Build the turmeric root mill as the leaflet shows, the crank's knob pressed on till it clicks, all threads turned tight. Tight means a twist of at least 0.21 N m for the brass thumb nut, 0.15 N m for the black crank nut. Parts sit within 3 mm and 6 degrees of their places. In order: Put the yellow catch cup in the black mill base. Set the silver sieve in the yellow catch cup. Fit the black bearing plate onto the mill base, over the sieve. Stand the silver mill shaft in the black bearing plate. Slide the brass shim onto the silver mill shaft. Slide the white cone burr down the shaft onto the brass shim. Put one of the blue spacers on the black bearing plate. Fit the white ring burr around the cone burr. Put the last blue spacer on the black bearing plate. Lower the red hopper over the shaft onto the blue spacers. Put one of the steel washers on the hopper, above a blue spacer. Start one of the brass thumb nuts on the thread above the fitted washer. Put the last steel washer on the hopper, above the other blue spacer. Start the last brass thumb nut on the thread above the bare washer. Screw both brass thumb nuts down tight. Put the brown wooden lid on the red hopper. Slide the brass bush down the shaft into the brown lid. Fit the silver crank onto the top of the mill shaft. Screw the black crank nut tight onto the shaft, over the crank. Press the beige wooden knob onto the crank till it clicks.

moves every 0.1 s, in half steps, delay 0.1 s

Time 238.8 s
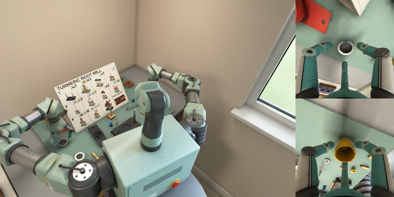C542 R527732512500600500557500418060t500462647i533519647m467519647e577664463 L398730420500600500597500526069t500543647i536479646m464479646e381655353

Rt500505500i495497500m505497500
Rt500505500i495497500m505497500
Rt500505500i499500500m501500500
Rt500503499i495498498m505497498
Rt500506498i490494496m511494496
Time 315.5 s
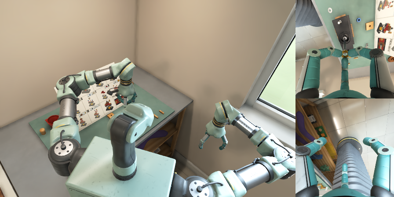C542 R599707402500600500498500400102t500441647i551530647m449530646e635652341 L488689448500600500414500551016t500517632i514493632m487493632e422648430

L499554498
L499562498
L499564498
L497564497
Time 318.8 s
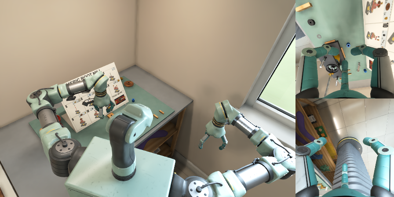C542 R599706402500600500498500400102t500441647i551530647m449530646e635652341 L455706445500600500414500551034t500525632i521488632m478488632e393659415

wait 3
L499498498
hold
hold
L501498498
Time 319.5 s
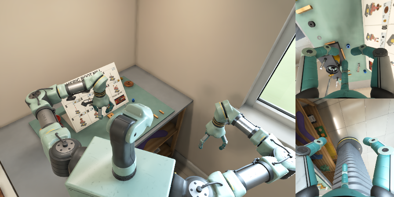C542 R599707402500600500498500400102t500441647i551530647m449530646e635652341 L454707445500600500414500551034t500525632i521488632m478488632e392659415

hold
L501498498
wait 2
B500499502
B502497508
B504494518
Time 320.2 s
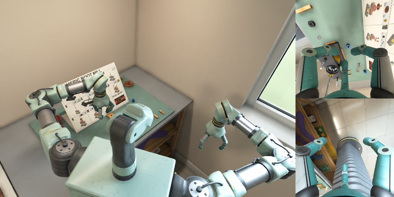C542 R599707402500600500499500400102t500441647i551530647m449530646e635652341 L454707445500600500414500551034t500525632i521488632m478488632e392659415

B506490528
B508487538
B511483547
B513481556
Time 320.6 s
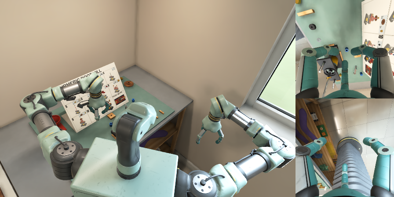C542 R596706412500600500507500400102t500441647i551530647m449530646e636652352 L448707442500600500410500543034t500525632i521488632m478488632e389659409

B514478564
B516476570
B517474576
B519473581
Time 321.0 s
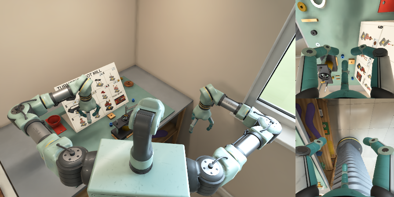C542 R587706432500600500525500403102t500441647i551530647m449530646e638652379 L436707435500600500404500526034t500525632i521488632m478488632e384659392

B519472585
B520470587
B520470588
B521470589
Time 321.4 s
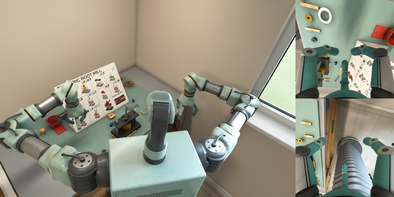C542 R570707455500600500547500412102t500441647i551530647m449530646e632652415 L423707423500600500400500503034t500525632i521488632m478488632e382659369

B521471588
B520471586
B519472582
B518474577
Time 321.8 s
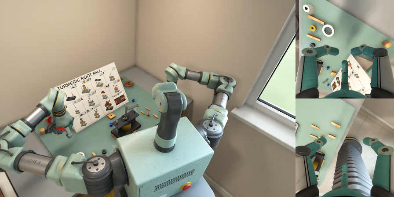C542 R548707475500600500567500426102t500441647i551530647m449530646e617652451 L412707408500600500402500479034t500525632i521488632m478488632e386659346

B517476572
B515478565
B513480558
B511483550
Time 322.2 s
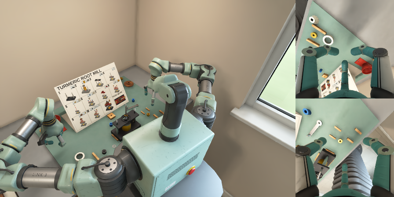C542 R526707486500600500580500440102t500441647i551530647m449530646e598652477 L407707394500600500408500460034t500525632i521488632m478488632e394659327

B509486541
B506489532
B504492522
B502496512
